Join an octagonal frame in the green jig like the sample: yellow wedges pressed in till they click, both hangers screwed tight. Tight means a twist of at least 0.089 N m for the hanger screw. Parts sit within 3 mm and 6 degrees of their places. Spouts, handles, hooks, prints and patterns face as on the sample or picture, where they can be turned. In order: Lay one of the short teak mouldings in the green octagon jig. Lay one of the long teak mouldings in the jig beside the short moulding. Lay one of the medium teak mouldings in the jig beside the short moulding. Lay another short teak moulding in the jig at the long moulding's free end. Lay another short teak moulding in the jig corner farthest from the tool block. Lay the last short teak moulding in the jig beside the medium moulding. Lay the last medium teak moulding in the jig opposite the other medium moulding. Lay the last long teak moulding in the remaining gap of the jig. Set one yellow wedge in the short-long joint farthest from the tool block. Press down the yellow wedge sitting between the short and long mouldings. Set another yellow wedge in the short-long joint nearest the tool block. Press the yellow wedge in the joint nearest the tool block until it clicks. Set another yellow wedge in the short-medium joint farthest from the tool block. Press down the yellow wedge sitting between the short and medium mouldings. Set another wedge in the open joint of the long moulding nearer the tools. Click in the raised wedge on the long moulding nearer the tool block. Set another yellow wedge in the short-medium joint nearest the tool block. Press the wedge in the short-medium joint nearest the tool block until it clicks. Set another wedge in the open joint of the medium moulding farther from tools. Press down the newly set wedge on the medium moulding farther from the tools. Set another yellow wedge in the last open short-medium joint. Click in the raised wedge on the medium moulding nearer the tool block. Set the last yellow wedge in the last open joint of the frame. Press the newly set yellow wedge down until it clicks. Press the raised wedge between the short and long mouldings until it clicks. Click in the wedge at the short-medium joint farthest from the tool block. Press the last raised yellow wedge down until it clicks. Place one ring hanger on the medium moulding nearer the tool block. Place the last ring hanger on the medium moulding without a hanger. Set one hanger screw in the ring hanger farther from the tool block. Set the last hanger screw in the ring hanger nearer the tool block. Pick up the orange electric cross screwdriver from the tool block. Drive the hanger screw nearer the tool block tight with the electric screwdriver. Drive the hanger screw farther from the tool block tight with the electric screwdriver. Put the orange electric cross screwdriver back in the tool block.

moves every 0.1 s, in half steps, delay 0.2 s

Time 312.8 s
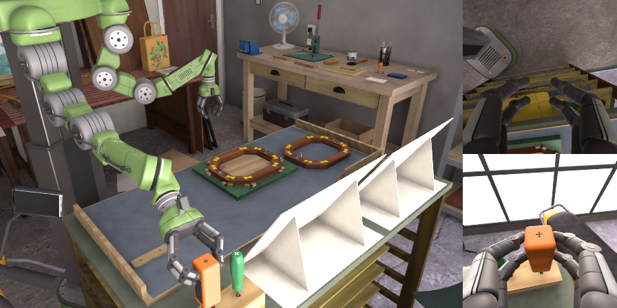C528 R484637390548547426416500446036t519473646i518525645m482527646r482474646e400603493 L472661665500600500588500547032t519524646i518476647m482476647r482524647e403624643

R497496503t500499499i500502499m500502499r500499499
Rt500495500i500506500m500505500r500494500
Rt500490500i500511500m500510500r500488500
Rt500492501i500510501m500508501r500490501
Rt500495501
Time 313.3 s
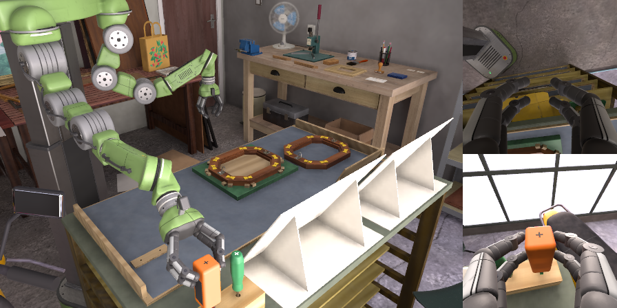C528 R484637390548546426416500446043t519470645i518529646m482530646r482471646e401603493 L472661665500600500588500547032t519524646i518476647m482476647r482524647e403624643

R497500503
R492494510m500501500r500499500
R485486521
R473474538
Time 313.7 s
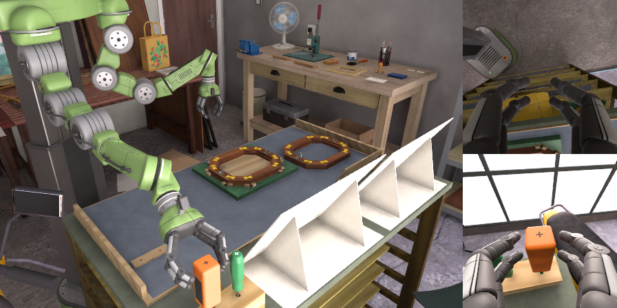C528 R484637390548546426416500446061t519462647i518538647m482538647r482462647e400603493 L472661665500600500588500547032t519524646i518476647m482476647r482524647e403624643

R463464556
R458458566e460528552 Le502502501
R458456566
R465464553
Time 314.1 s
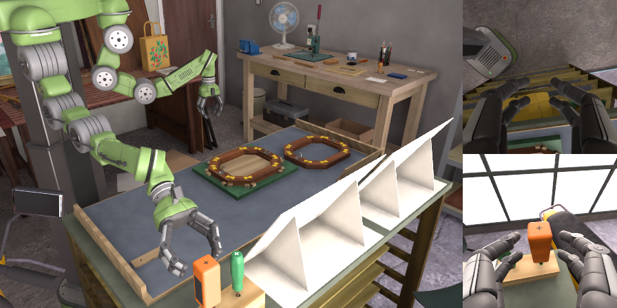C528 R480633397548547426416500445061t519461647i518539647m482539647r482461647e395609499 L472661665500600500588500547032t519524646i518476647m482476647r482524647e403624643

R474476540
R485488521
R494496508
hold
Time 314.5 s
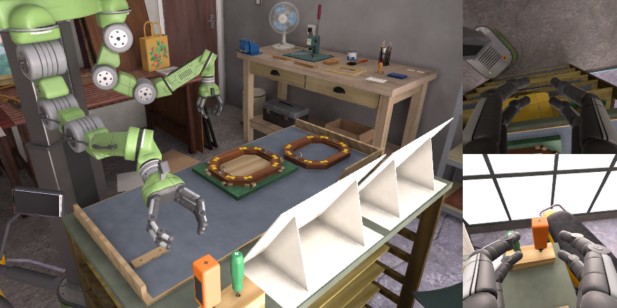C528 R473626408548546426416500445061t519461647i518539647m482539647r482461647e388613507 L472661665500600500588500547032t519524646i518476647m482476647r482524647e403624643

hold
hold
hold
hold
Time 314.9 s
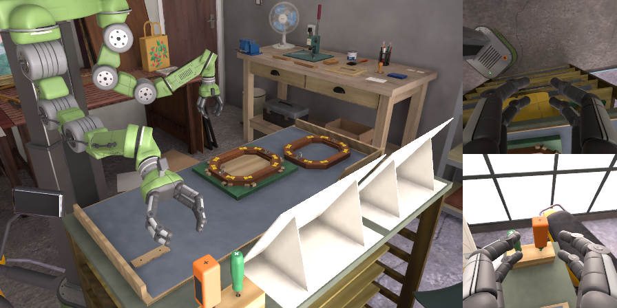C528 R472625409548547426416500446061t519461647i518539647m482539647r482461647e388613508 L473661665500600500588500547032t519524646i518476647m482476647r482524647e403624643

hold
hold
hold
hold
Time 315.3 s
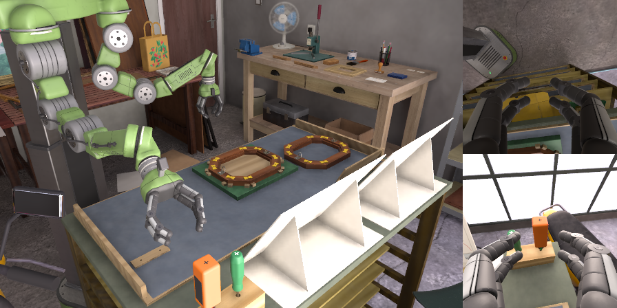C528 R472625409548547426416500446061t519461647i518539647m482539647r482461647e388613508 L472661665500600500588500547032t519524646i518476647m482476647r482524647e403624643

R498498501
hold
hold
hold
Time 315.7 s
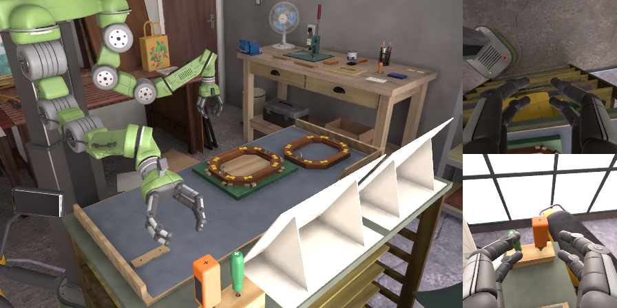C528 R472625409548547426416500446061t519461647i518539647m482539647r482461647e388613508 L472661665500600500588500547032t519524646i518476647m482476647r482524647e403624643

done
